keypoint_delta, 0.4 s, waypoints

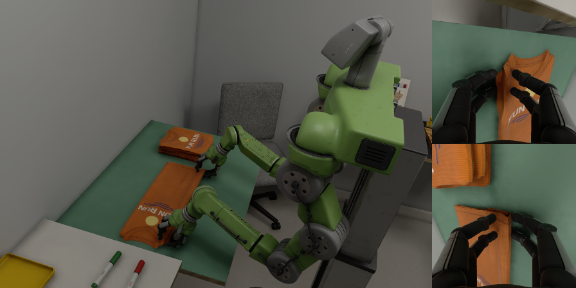R 44 975 1272, -46 88 13, 85 48 -24, 25, tips 18 -20 147, 18 21 146, -18 20 147, -18 -20 147. L -71 975 868, -46 88 13, -84 -48 24, 24, tips 18 20 147, 18 -20 147, -18 -20 147, -18 20 146. Base. Camera 1001, 6 54 84, 99 -10 0

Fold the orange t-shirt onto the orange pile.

R506500498490496503508506498t500494500i500504500m500505500r500495500 L505500499492496502509505497t500505500i500495500m500495500r500505500
